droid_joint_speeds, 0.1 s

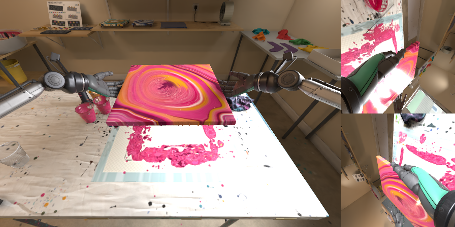R joints 72 65 -72 96 106 -26 123, 634 -193 223, 52 84 14, 43 -12 -90, 15, tips 69 88 87, 30 114 118, 5 122 125, -19 114 119, -42 97 103. L joints 58 61 -54 95 98 -33 124, 634 188 221, 50 -85 14, -43 -11 89, 16, tips 69 -87 87, 30 -114 118, 6 -122 125, -19 -115 119, -43 -97 103. Torso joints 279. Base. Head 0 38. Camera 126 0 489, 73 0 -68, 0 -100 0

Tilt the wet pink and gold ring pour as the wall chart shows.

[0.02, -0.01, -0.02, 0.01, -0.05, 0.00, 0.05, 0.86, 0.000, 0.000, 0.000, 0.000, 0.000, 0.000, 0.000, 0.000, 0.000, 0.000, 0.000, 0.000, 0.000, 0.000, 0.000, -0.02, 0.01, 0.02, -0.02, 0.04, 0.00, -0.05, 0.85, 0.000, 0.000, 0.000, 0.000, 0.000, 0.000, 0.000, 0.000, 0.000, 0.000, 0.000, 0.000, 0.000, 0.000, 0.000, 0.000, 0.000, 0.011, 0.02, 0.00, 0.00]
